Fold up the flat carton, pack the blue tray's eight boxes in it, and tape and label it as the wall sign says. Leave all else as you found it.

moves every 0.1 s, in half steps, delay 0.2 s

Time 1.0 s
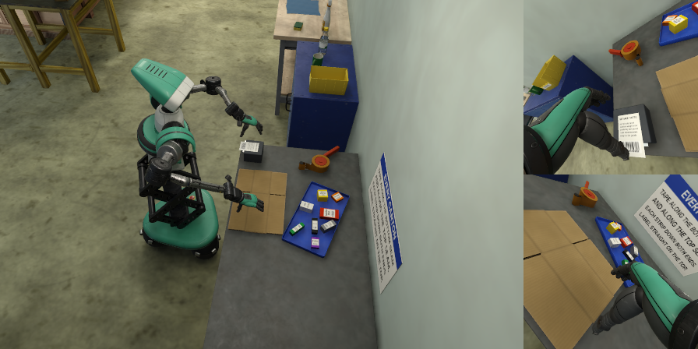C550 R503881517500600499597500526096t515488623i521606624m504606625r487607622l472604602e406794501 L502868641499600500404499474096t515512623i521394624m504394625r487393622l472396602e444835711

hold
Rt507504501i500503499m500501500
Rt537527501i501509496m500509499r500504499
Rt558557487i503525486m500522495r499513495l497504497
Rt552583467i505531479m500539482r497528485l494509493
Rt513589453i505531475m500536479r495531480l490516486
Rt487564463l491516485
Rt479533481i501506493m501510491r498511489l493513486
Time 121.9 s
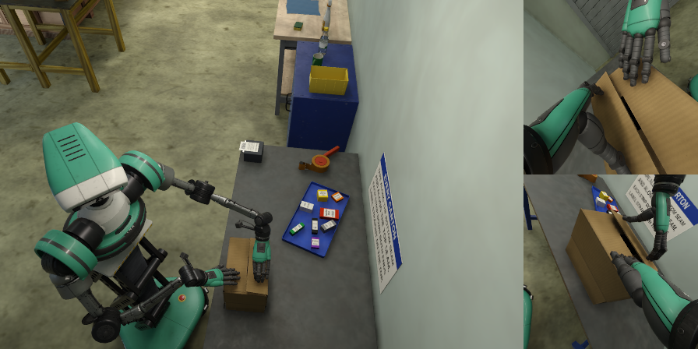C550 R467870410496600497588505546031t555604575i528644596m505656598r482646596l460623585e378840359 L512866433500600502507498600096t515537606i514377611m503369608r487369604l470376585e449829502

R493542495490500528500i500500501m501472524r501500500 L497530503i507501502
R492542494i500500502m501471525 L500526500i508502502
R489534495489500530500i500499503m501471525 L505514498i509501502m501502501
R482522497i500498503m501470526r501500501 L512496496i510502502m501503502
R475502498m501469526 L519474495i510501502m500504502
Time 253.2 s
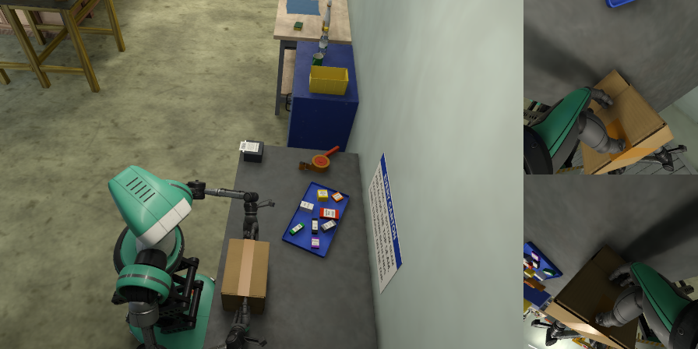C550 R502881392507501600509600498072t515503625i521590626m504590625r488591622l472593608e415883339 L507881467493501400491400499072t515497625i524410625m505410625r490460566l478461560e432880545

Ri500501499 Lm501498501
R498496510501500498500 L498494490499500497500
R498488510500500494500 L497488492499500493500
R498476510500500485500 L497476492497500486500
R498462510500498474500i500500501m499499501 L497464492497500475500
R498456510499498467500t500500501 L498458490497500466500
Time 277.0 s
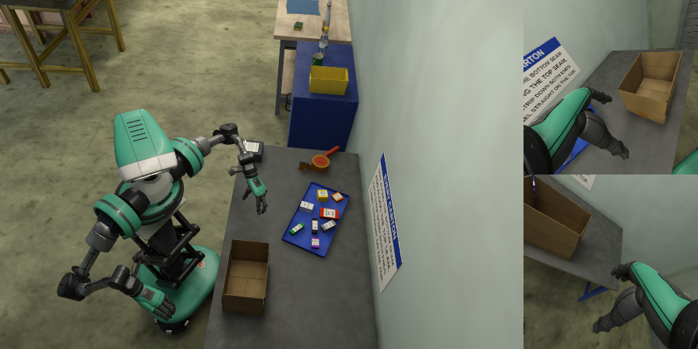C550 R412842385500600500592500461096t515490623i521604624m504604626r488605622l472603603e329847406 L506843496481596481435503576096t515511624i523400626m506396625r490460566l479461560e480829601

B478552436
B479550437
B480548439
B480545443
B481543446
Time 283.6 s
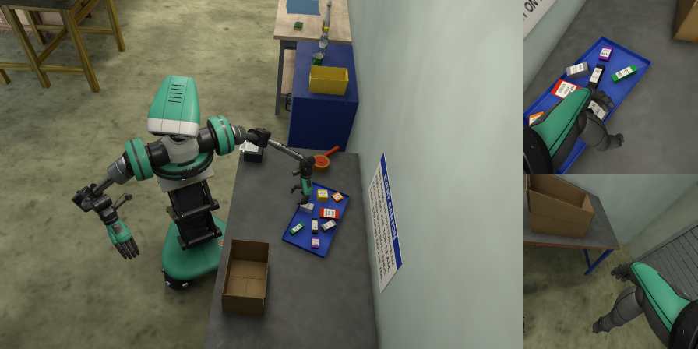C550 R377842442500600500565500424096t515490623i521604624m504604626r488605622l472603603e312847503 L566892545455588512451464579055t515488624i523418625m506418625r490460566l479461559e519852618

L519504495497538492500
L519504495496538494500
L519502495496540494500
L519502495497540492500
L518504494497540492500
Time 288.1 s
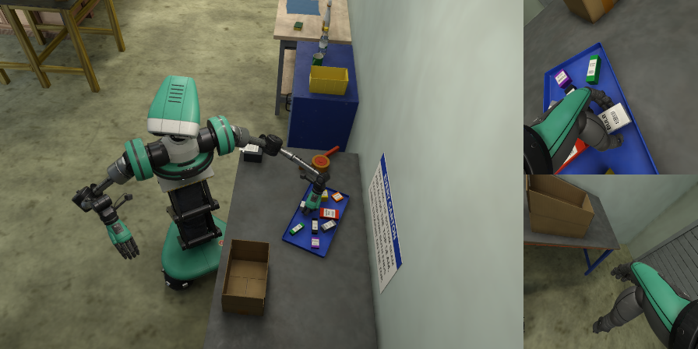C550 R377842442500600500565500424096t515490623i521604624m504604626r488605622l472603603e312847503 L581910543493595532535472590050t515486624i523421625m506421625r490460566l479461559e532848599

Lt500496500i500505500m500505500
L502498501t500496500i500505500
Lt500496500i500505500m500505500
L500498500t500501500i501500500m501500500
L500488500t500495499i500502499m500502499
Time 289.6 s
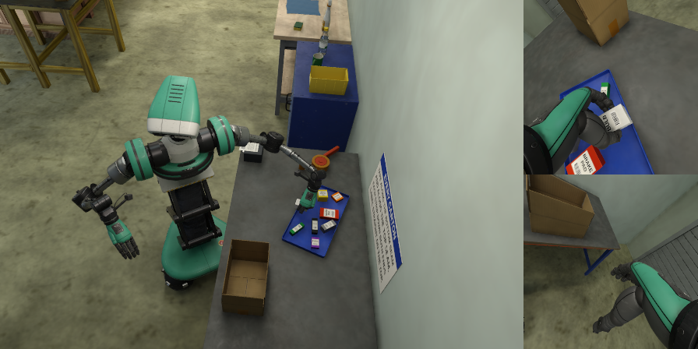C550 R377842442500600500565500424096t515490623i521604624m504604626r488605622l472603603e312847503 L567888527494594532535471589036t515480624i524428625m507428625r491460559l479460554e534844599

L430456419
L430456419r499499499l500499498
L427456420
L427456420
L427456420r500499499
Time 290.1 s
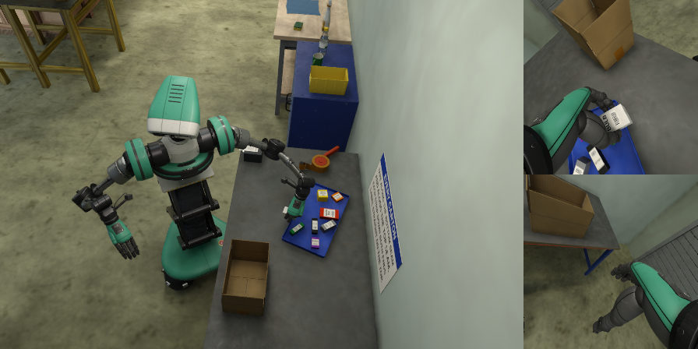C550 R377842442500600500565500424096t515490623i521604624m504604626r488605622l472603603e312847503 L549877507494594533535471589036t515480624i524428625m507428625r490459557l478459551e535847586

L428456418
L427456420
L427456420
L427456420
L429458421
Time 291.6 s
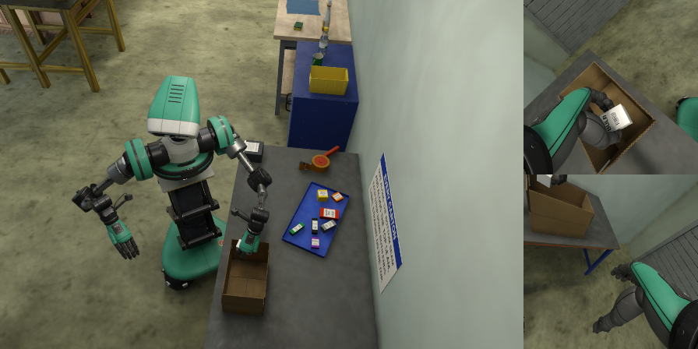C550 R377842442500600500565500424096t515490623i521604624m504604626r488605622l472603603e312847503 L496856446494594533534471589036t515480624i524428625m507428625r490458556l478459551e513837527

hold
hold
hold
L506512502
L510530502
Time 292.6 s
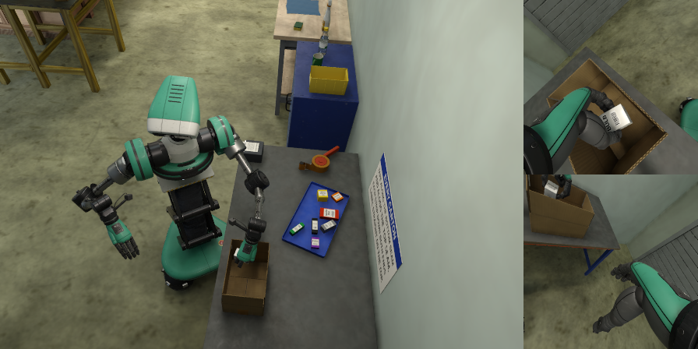C550 R377842442500600500565500424096t515490623i521604624m504604626r488605622l472603603e312847503 L496872444494594532534472590036t515480624i524428625m507428625r490458556l478459551e511844529

L500606500
L500606500
L500604500
L500584500
L499562502t502486497r500499499
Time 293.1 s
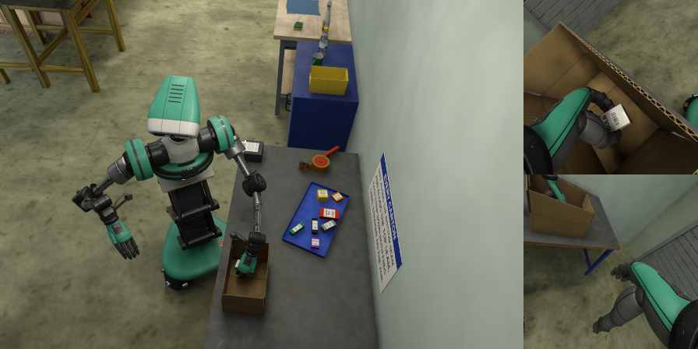C550 R377842442500600500565500424096t515490623i521604624m504604626r488605622l472603603e312847503 L496900444493594532534472590036t515480624i524429625m507428625r490458556l478459551e507853532

L500536500
L499522502
hold
hold
hold
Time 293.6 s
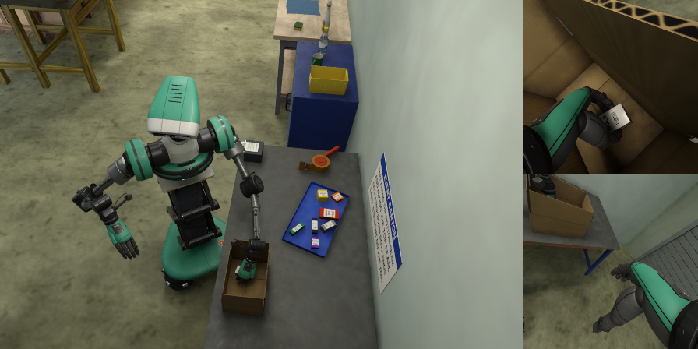C550 R377842442500600500565500424096t515490623i521604624m504604626r488605622l472603603e312847503 L496909444493595532534472590036t516479624i524428625m507428625r490457556l478459551e505855532

Lt501490499i499506499m499505499
Lt500497500i500502500m500502500
Lt500501500i500499500m500499500
Lt500501500
Lt500501500i500498500m500498500
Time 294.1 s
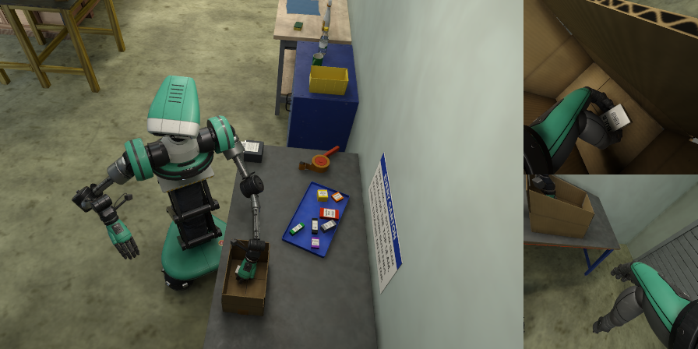C550 R377842442500600500565500424096t515490623i521604624m504604626r488605622l472603603e312847503 L496909444493595532534472590040t516482624i524427626m506427625r490457556l478459551e505855532

Lt500502500i500497500m500497500
Lt500505500i500493500m500494500r500501501l500501501
Lt500505500m500494500r500501502l501503503
Lr500502506l500502505
Lt499501500r500501504
Lr500501503l500500503
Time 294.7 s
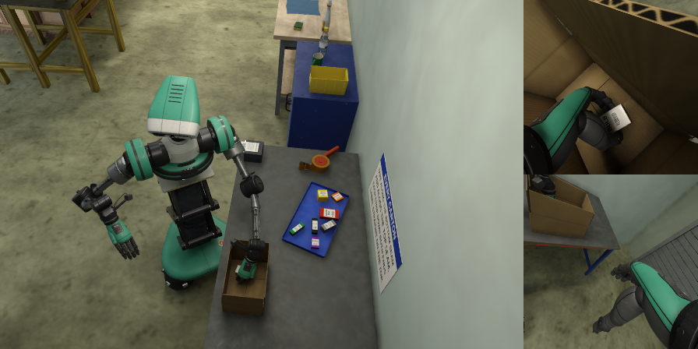C550 R377842442500600500565500424096t515490623i521604624m504604626r488605622l472603603e312847503 L496909444493595532534472590051t516486624i524421626m507421625r490458557l479461552e505855532

Lr500502503l500499503
L500496500r500502503
L500486500r500501503l500499503
L500470500
L500444500r500499501l501500501
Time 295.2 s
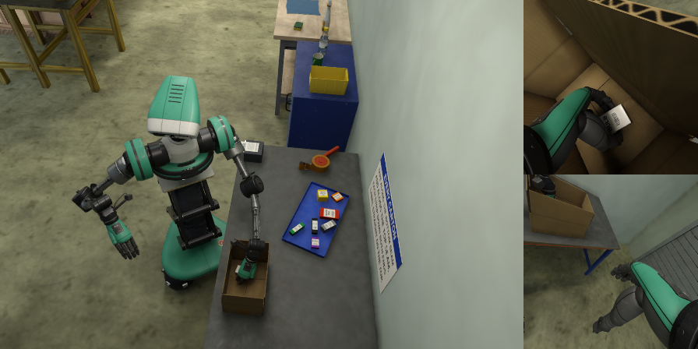C550 R377842442500600500565500424096t515490623i521604624m504604626r488605622l472603603e312847503 L496908444494595532534472590052t515487624i524420626m507420625r490461564l478460558e505855532

L500420500r500499502l501501501
L500400500e524470495
L500388500
L500380500
L500380500
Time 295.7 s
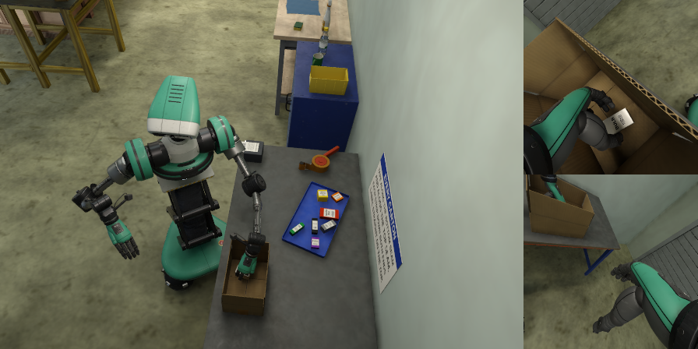C550 R377842442500600500565500424096t515490623i521604624m504604626r488605622l472603603e312847503 L496891444494595531534472590052t515487624i524420626m507420625r490460566l479461560e510849531

L507386505500498500500
L517396511501496498500
L543420527499490497500
L567444543499486497500
L591470558497480497500
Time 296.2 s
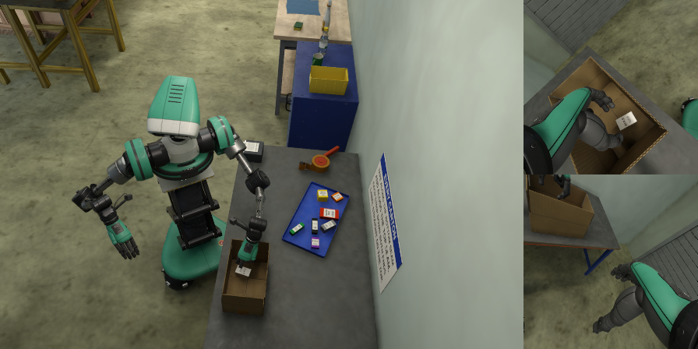C550 R377842442500600500565500424096t515490623i521604624m504604626r488605622l472603603e312847503 L498862445494595531532472591052t515487624i524420626m507420625r490460566l479461560e514840529

L600484561497478497500
L604498563497478497500
L601504564498478495500
L599516563498478495500
L598526561498478495500
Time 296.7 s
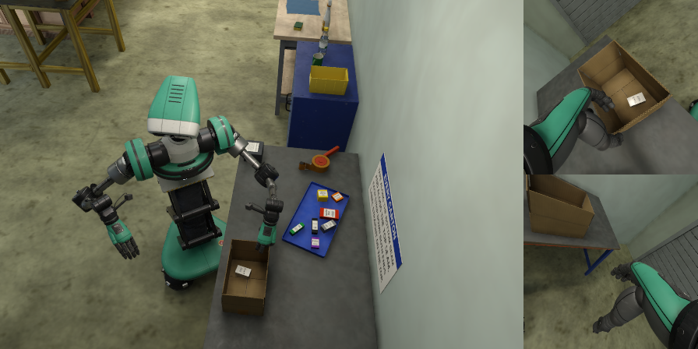C550 R377842442500600500565500424096t515490623i521604624m504604626r488605622l472603603e312847503 L524857461492596526512475596052t515487624i524420626m507420625r490460566l479461560e526843545

L596538560498480495500
L595548559498480495500
L593552558497480497500
L593552558497480497500e517504572
L593552558496480494500
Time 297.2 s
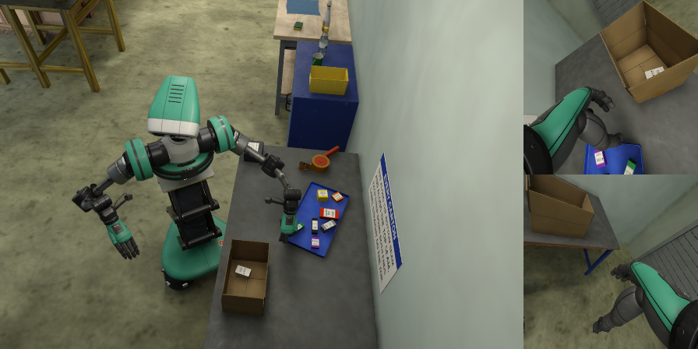C550 R377842442500600500565500424096t515490623i521604624m504604626r488605622l472603603e312847503 L546866475492597523495477597052t515487624i524420626m507420625r490460566l479461560e533846564

L593552558496480494500
L591550558498480495500
L591552558498480495500
L591552558498480495500
L592552560496480494500
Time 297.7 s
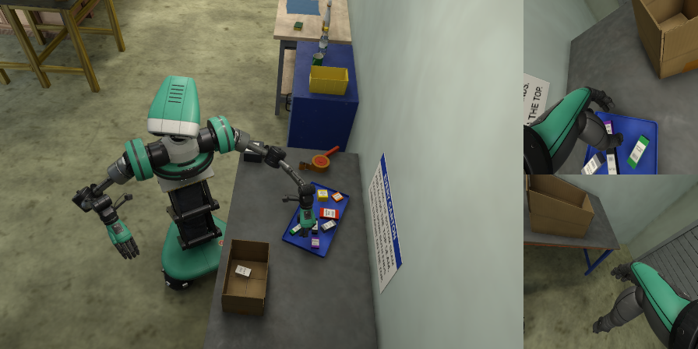C550 R377842442500600500565500424096t515490623i521604624m504604626r488605622l472603603e312847503 L569879490492598519478480595052t515487624i524420626m507420625r490460566l479461560e535846578

L592550560496478494500
L590552559498480495500
L587550556498480495500
L582546552498482495500
L562536539498486495500
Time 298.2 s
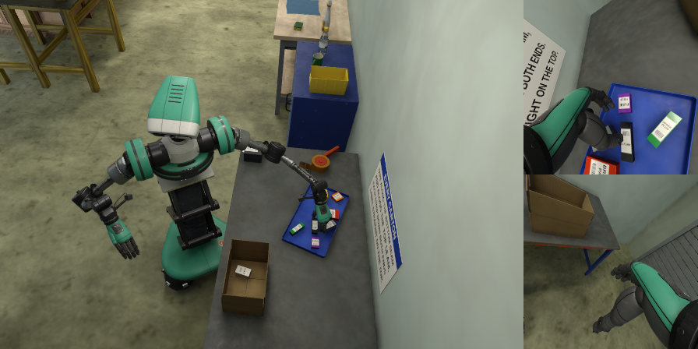C550 R377842442500600500565500424096t515490623i521604624m504604626r488605622l472603603e312847503 L592892505492599514460484590052t515487624i524420626m507420625r490460566l479461560e535846584

L540522523499492497500
L518510510499496497500
hold
hold
hold
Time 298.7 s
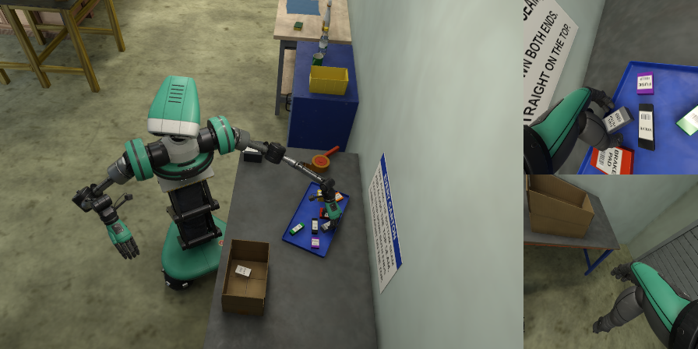C550 R377842442500600500565500424096t515490623i521604624m504604626r488605622l472603603e312847503 L604899512494599512452486586052t515487624i524420626m507420625r490460566l479461560e535847583

L500500500
L500502500i500501500m500501500
L500510500
L503520499
L503530499500502500500
L502532501
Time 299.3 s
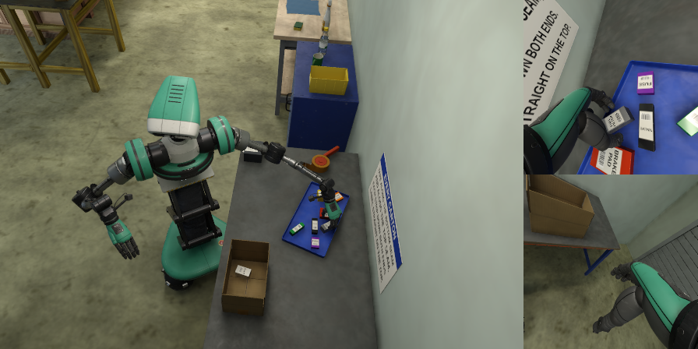C550 R377842442500600500565500424096t515490623i521604624m504604626r488605622l472603603e312847503 L605901512494599512451486586051t515487624i524421626m506420625r490460566l479461560e535847583

L498526506
L494516510
L491512516
L490512518
L493512517
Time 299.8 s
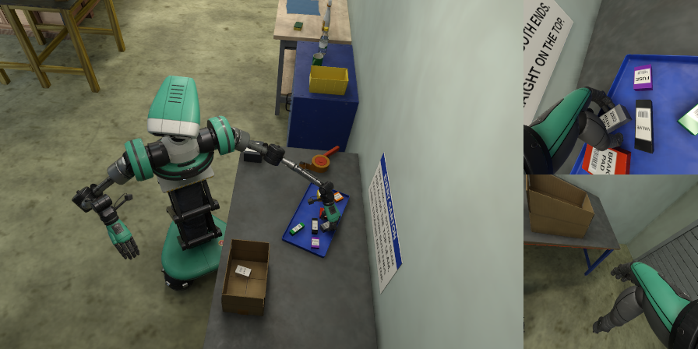C550 R377842442500600500565500424096t515490623i521604624m504604626r488605622l472603603e312847503 L604906514494599512452487587051t515487624i524421626m506421625r490460566l479461560e534849584

L495510511
hold
hold
L500498500
hold
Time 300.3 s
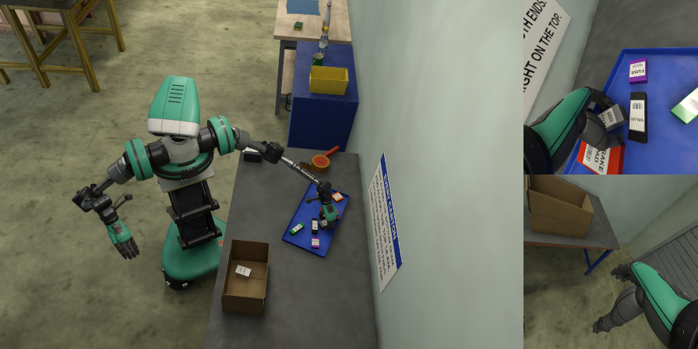C550 R377842442500600500565500424096t515490623i521604624m504604626r488605622l472603603e312847503 L603909516494599512452487587051t515487624i524421626m506421625r490460566l479461560e533850586

Lt500497500i500503500m500503500
Lt500495500i500505500m500505500
Lt500495500i500505500m500505500
L501500498t500495500i500506500m500505500
Lt500496500i500506500m500505500
Lt500496500i500506500m500505500
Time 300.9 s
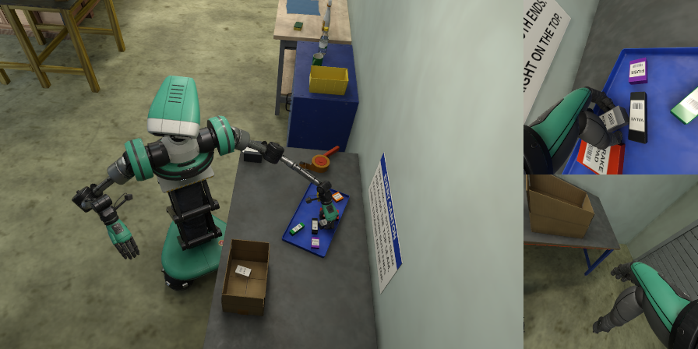C550 R377842442500600500565500424096t515490623i521604624m504604626r488605622l472603603e312847503 L603909516494599512452487587039t515481624i524427626m506427625r490460566l479461560e533850586

Lt500496500i500506500m500505500
Lt500499500i500506500m500501500
Li500502500m500502500
Lt501493499i499503499m500504499r500500499l500500499
Lt501486497i499504498m500506498r500500497l500500497
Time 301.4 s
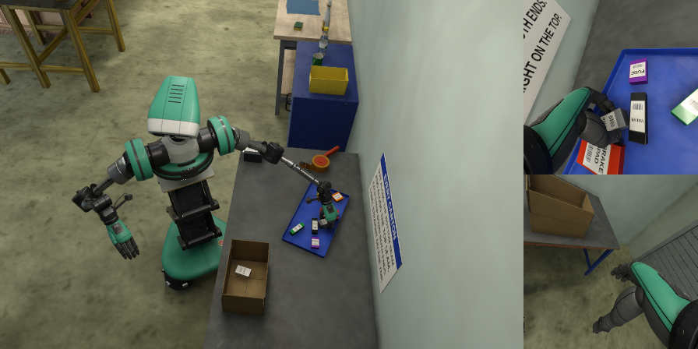C550 R377842442500600500565500424096t515490623i521604624m504604626r488605622l472603603e312847503 L603909516494599512452487587034t515480625i524433626m507430626r490460566l479461560e533850586

Lt502483496i499506498m499507497l501500497
Lt501485497i499507498r500500497
L501498498t501485497i499509498m499508497r500500497l501499497
L502498496
L502500494r500500497
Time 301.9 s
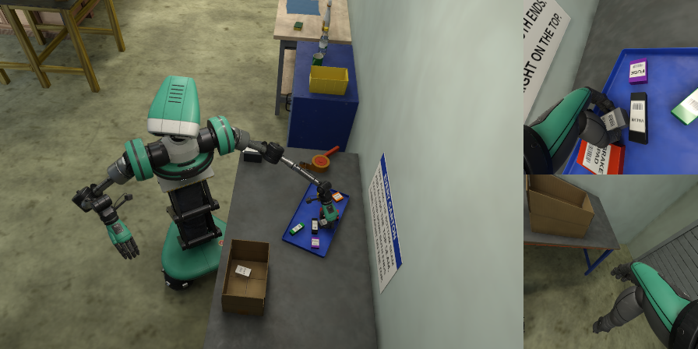C550 R377842442500600500565500424096t515490623i521604624m504604626r488605622l472603603e312847503 L603909516494599512452487587031t515477624i523432625m506430625r490460562l479461556e533850586

L502500494m500508498r500500497l500500498
L502500494
L502498496r500499497l500500498
L501496498
L500488500
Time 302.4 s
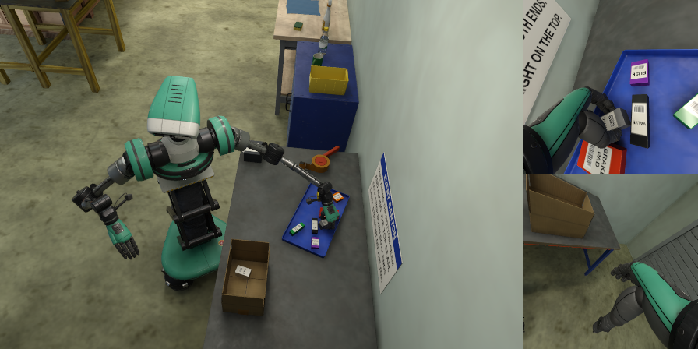C550 R377842442500600500565500424096t515490623i521604624m504604626r488605622l472603603e312847503 L603909514494599512452487587031t515478624i523433625m506431625r491460558l479460553e533850584

L500468500r499499499l500499499
L498450499
L489436489500502500500
L471432475500506500500t500485497i499508498r500498499l500499499
L449436455500512500500
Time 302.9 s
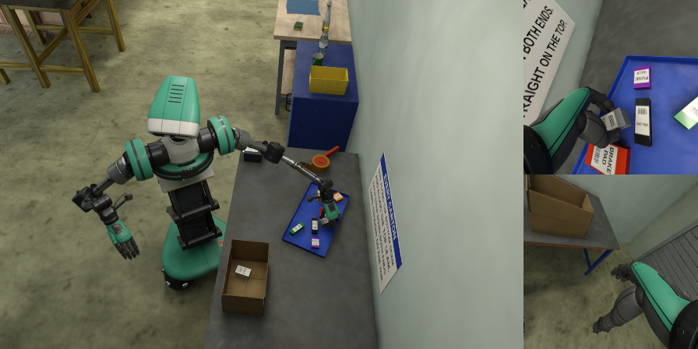C550 R377842442500600500565500424096t515490623i521604624m504604626r488605622l472603603e312847503 L603900514494599512453486587031t515478624i523433625m506431626r490459557l479459552e534847586

L431444441499518502500
L420450432499520502500
L415452428500520500500
L414452425500520500500
L416450426499522502500
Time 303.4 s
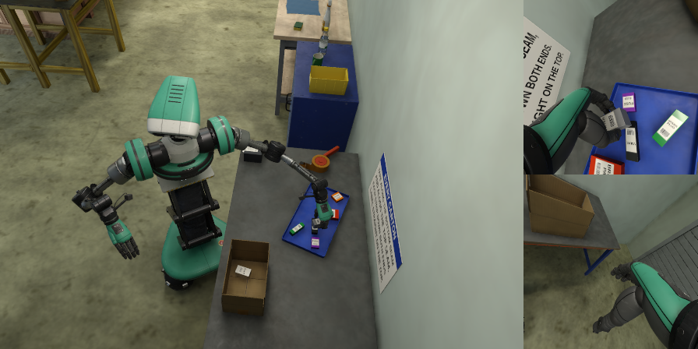C550 R377842442500600500565500424096t515490623i521604624m504604626r488605622l472603603e312847503 L586886499496599513465487593031t514478624i523433625m506431626r490457556l478458551e535847584

L415450428499522502500
L415450428500520500500
L415452428500520500500
L415452428500520500500
L415452428499522502500
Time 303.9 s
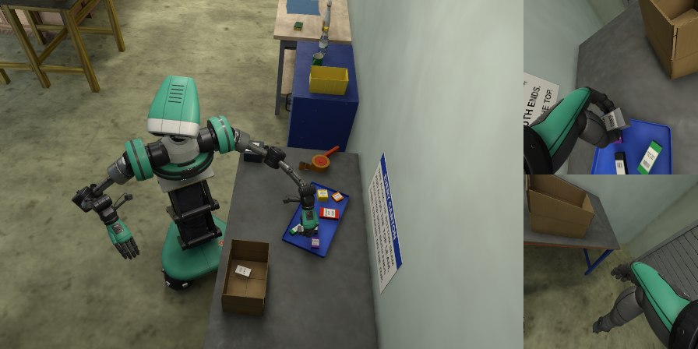C550 R377842442500600500565500424096t515490623i521604624m504604626r488605622l472603603e312847503 L565874480499599514483486598031t514478624i523433625m506431626r490457556l478458551e534847572

L415452428499520502500
L415452428500520500500
L413452427500520500500
L413458427500522500500
L412468426500522500500
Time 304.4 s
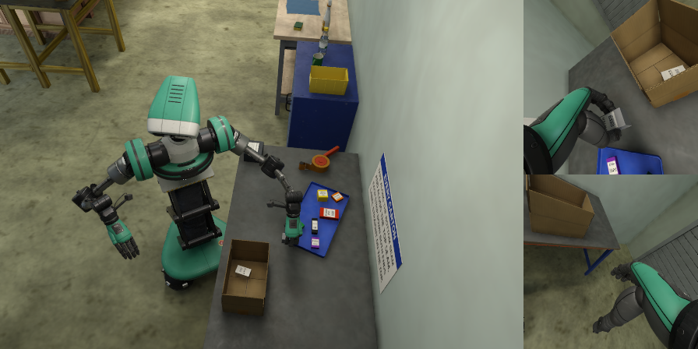C550 R377842442500600500565500424096t515490623i521604624m504604626r488605622l472603603e312847503 L543862462501599514501486599031t514478624i523433625m506431626r490457556l478458551e530844553

L411480424500522500500
L409490423500522500500
L409494423500522500500
L409496423498522499500
L410496425497520501500
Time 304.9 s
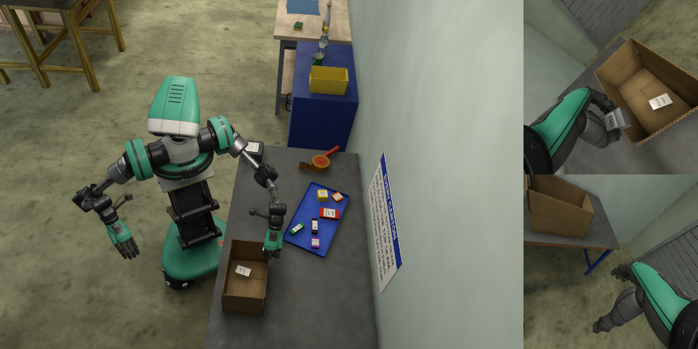C550 R377842442500600500565500424096t515490623i521604624m504604626r488605622l472603603e312847503 L518857440504599514522485596031t514478624i523433625m506431626r490457556l478458551e520839534

L416498432498520499500
L437496448500516500500
L460498466500510500500
L483498484
hold
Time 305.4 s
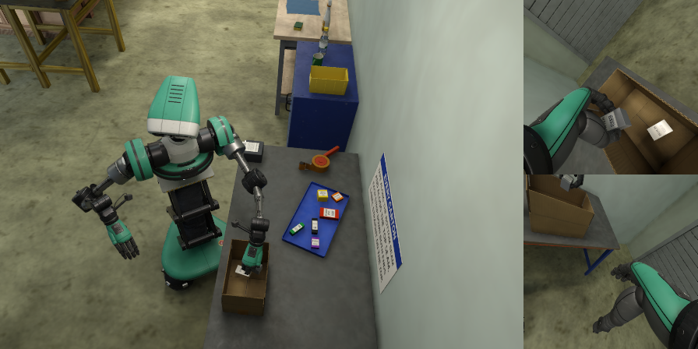C550 R377842442500600500565500424096t515490623i521604624m504604626r488605622l472603603e312847503 L502856426505599514535485593031t514478624i523433625m506431626r490457556l478458551e507831520

hold
hold
L500512504
L501530507
L506562507
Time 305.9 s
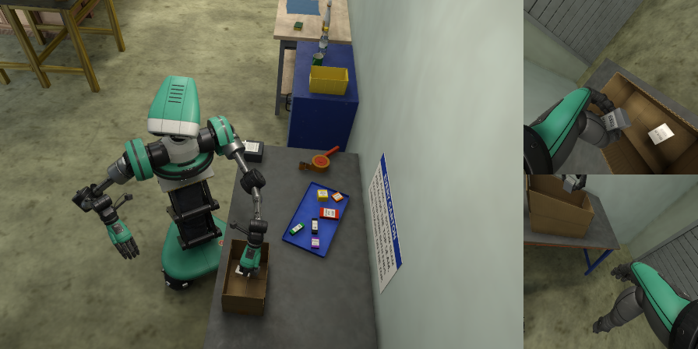C550 R377842442500600500565500424096t515490623i521604624m504604626r488605622l472603603e312847503 L502857426505599513535486593031t514478624i523433625m506431626r490457556l478458551e507831520

L507584505e507538520
L505602504
L501604503
L499608502
L498606499
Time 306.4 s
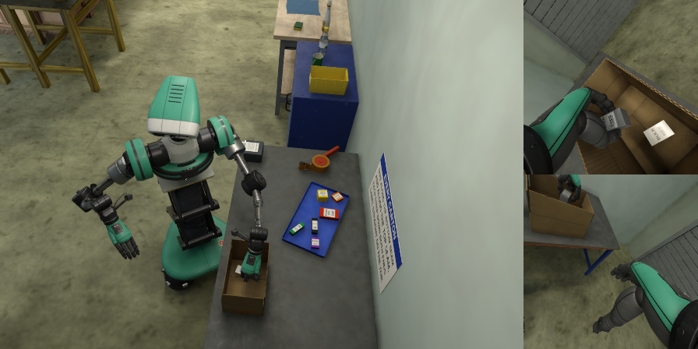C550 R377842442500600500565500424096t515490623i521604624m504604626r488605622l472603603e312847503 L503878427505599514535485593031t514478624i523433625m506431626r490457556l478458551e507841524

L500604500
L500600500
L502584501
L500562500
L500536500
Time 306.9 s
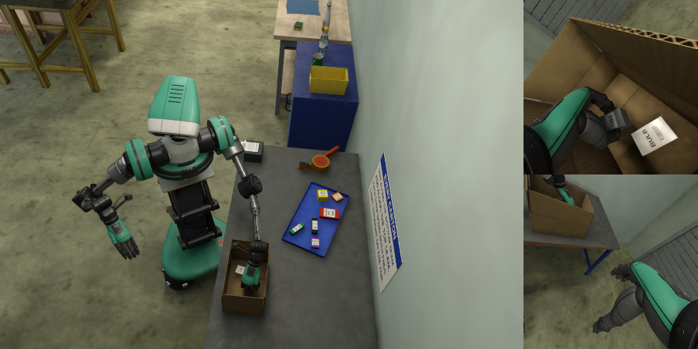C550 R377842442500600500565500424096t515490623i521604624m504604626r488605622l472603603e312847503 L503904427505599514535485593031t514478624i523433625m506431626r490457556l478458551e502848525

L498518499
L500506500
hold
hold
Lt501492499i500504499m500504499
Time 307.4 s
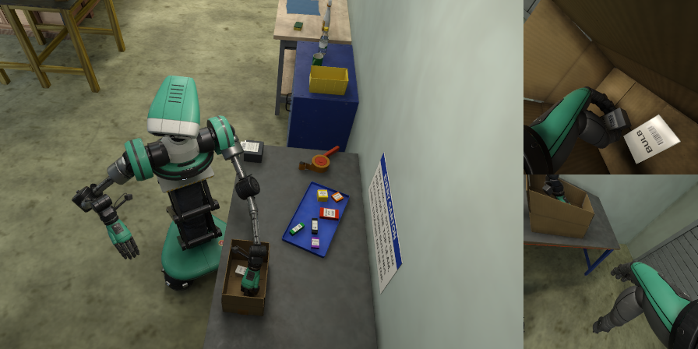C550 R377842442500600500565500424096t515490623i521604624m504604626r488605622l472603603e312847503 L503909427505599513535486593031t514478624i523433625m506431625r490457556l478458551e500848524

Lt501500500i500500501m500501500
Lt500501500i500499500m500499500
Lt500501500i500498500m500498500
Lt499501500i500498500m500497500
Lt500502500i500497500m500497500
Lt500505500i500493500m500495500r500501504l500501503
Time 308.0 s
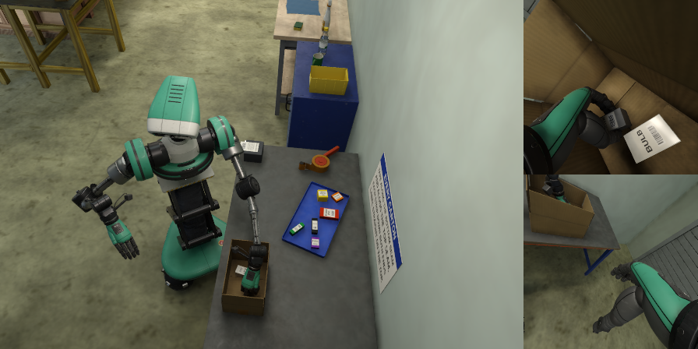C550 R377842442500600500565500424096t515490623i521604624m504604626r488605622l472603603e312847503 L503909427505599513535486593035t515480625i524431626m506429626r490457556l478458551e500848524

Lt500503500
Lt500501500r500502507l501502506
Ll500501503
Lr500500503l500500503
Lr500500502l500500502
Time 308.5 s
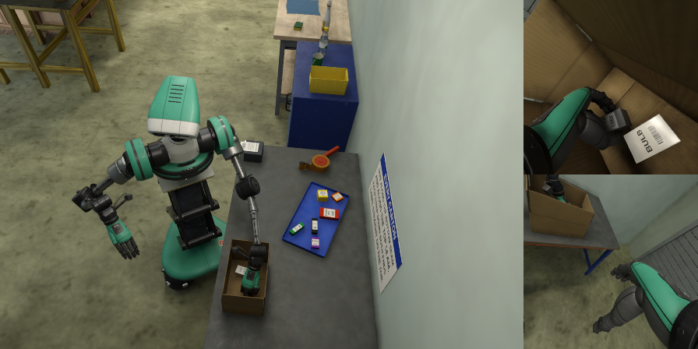C550 R377842442500600500565500424096t515490623i521604624m504604626r488605622l472603603e312847503 L503909427505599513535486593045t515483625i524424626m506424626r490459561l479460555e500848524

Lr500500502
Lr500501503
L500494500l500500501
L500484500
L502462501
L502438501l501501501
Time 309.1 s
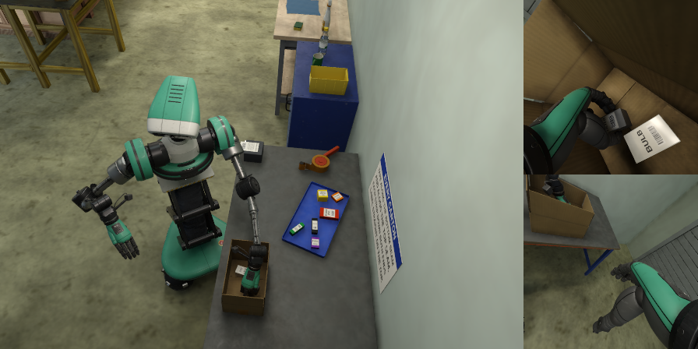C550 R377842442500600500565500424096t515490623i521604624m504604626r488605622l472603603e312847503 L503907427505599513535486593044t515483625i524424626m506424626r490460566l478460559e501848525

L500414500
L500396500
L498386499
L497384501
L499386502e518454488
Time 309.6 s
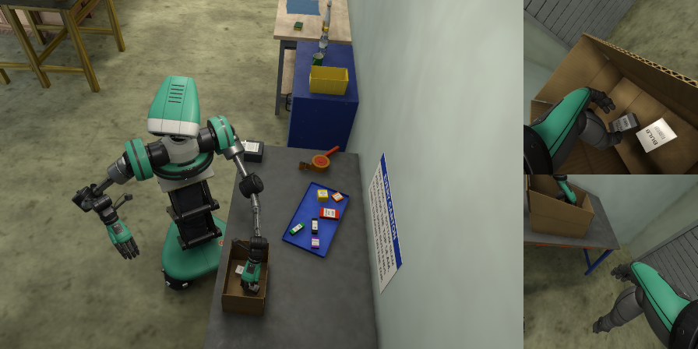C550 R377842442500600500565500424096t515490623i521604624m504604626r488605622l472603603e312847503 L503886427505599513535486593044t515483625i524424626m506424626r490460566l479461559e505844525

L500390500
L500406500
L497434501
L499464502
L500486500
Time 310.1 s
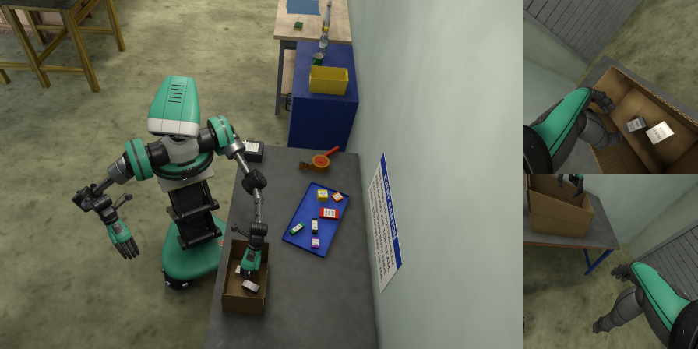C550 R377842442500600500565500424096t515490623i521604624m504604626r488605622l472603603e312847503 L503860427505599513535486593044t515483625i524424626m506424626r490460566l479461559e508834522

hold
hold
L500498500
hold
hold
hold
